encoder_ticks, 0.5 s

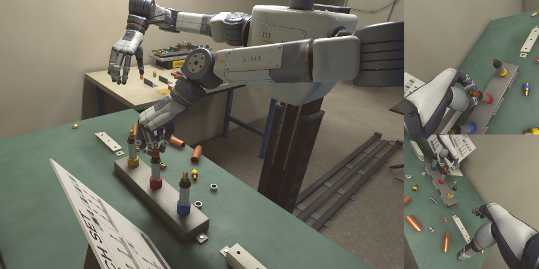R joints 71 82 -59 124 87 -65 12, 465 -301 231, 0 0 -100, 86 50 0, 96, tips 15 -12 123, 21 106 124, 4 106 125, -13 107 122, -28 104 102. L joints 102 26 -109 101 66 -52 60, 576 12 152, -1 1 -100, -89 45 1, 11, tips 16 -35 124, 24 -62 125, 6 -60 125, -10 -42 57, -22 -42 52. Torso joints 691. Base. Camera 879 488 502, -60 -64 -48, -75 66 7
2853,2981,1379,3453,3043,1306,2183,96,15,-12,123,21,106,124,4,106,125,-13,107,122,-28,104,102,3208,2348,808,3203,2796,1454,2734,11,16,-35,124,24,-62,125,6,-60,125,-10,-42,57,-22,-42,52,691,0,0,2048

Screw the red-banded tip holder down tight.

2853,2982,1379,3453,3044,1305,2182,96,15,-12,123,21,106,124,4,106,125,-13,107,122,-28,104,102,3117,2384,917,3070,3194,1519,1908,0,15,-41,121,23,-57,124,6,-57,123,-11,-43,56,-21,-41,52,691,0,0,2048
